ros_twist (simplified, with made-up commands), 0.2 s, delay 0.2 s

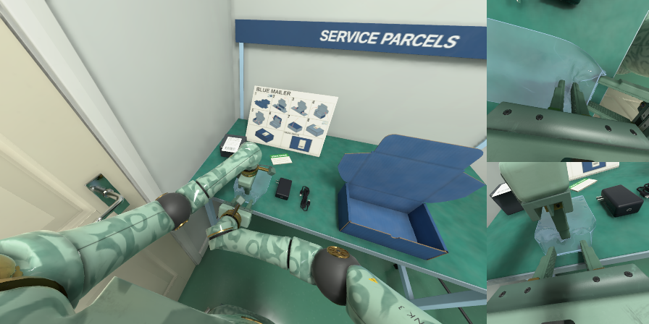R 483 118 15, 89 -7 -45, -8 -100 0, 47. L 540 116 13, 0 0 -100, -100 8 0, 13. Base. Head 16 45. Camera 138 22 589, 68 20 -70, 28 -96 0

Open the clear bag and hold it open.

right_twist: {linear: {x: 0.000, y: 0.000, z: 0.000}, angular: {x: 0.00, y: 0.00, z: 0.00}}
right_gripper: {position: 0.047}
left_twist: {linear: {x: 0.016, y: -0.003, z: 0.003}, angular: {x: 0.00, y: 0.00, z: 0.00}}
left_gripper: {position: 0.006}
cmd_vel: {linear: {x: 0.000, y: 0.000}, angular: {z: 0.00}}
head: {pan: 0.00, tilt: 0.00}
